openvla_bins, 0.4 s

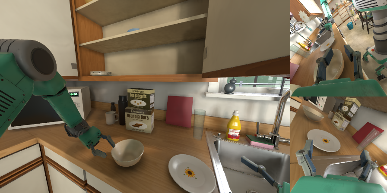R 285 247 307, -58 -7 81, 76 -40 51, 116. L -148 209 389, 86 26 -44, -51 49 -70, 35. Base. Camera 379, 0 -99 -17

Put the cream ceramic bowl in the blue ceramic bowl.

128 128 128 128 128 128 255 139 149 134 129 128 130 77 128 128 128
